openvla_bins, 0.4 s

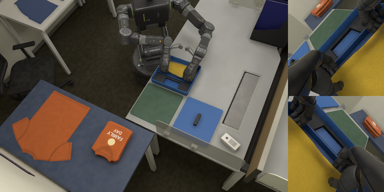R 178 -205 1874, 11 52 85, -25 84 -48, 22, tips 15 28 125, 21 65 126, 4 64 126, -13 65 122, -28 67 109. L 324 -141 1815, 10 52 85, 70 -64 32, 21, tips 15 -29 125, 21 -65 125, 4 -65 125, -12 -65 121, -28 -67 109. Base. Camera 1561, -11 -50 -86

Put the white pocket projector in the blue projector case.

127 123 117 128 128 128 55 128 128 128 128 127 128 128 128 128 128 128 128 128 128 128 127 123 117 128 128 128 58 128 128 128 128 128 128 128 128 128 128 128 128 128 128 128 128 128 128
